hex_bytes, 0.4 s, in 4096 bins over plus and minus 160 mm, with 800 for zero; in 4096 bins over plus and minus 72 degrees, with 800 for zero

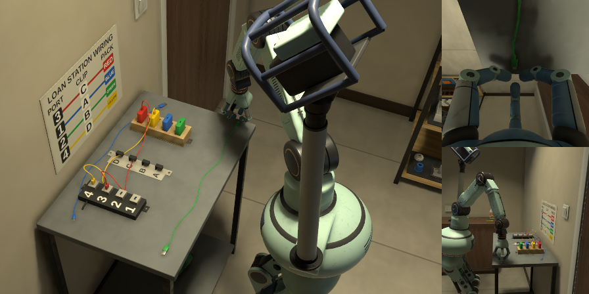R 141 1409 1579, 6 99 13, -62 -7 78, 15, tips 0 -16 132, 14 8 132, -13 8 132. Base. Camera 1435, 4 70 71, 100 -5 0

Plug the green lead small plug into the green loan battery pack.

89E7998D4800800800E36800800800800800800800800800800800800
